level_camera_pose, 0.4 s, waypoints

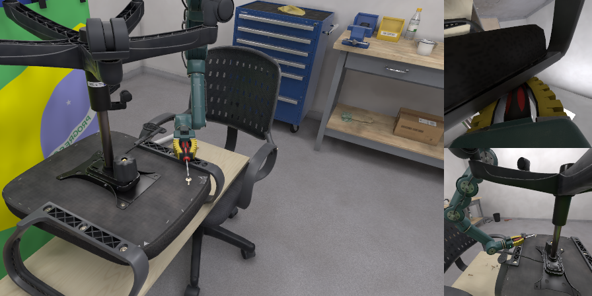R -79 648 924, 15 0 -99, 99 0 15, 17. Base. Camera 1425, 4 55 84, 100 -7 0
R480662481515500401599500515017 B500500500

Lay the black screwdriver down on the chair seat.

R480662481515500401599500515042
